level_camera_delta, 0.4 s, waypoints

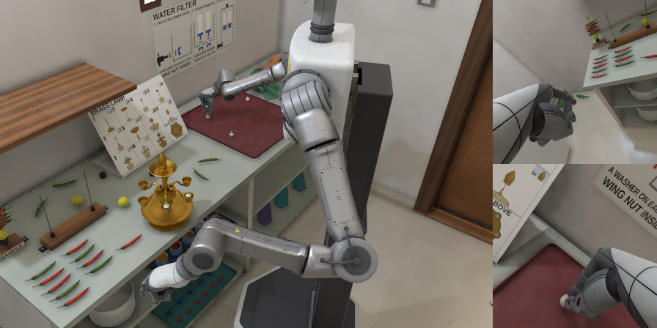R -161 1136 1941, 0 100 0, -82 0 58, 0, tips 17 41 135, 18 57 136, 7 48 72, -11 45 64. L -178 985 734, 0 100 0, 100 0 -3, 0, tips 27 -85 102, 31 -119 131, 6 -43 70, -11 -41 64. Base. Camera 1189, 1 60 80, 100 -2 0

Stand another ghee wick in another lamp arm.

R502452423500499500500t501507498i501493498m500500500r500500500 L500500499500500500500t500501501i500501500m500501499r500500501 B500500500
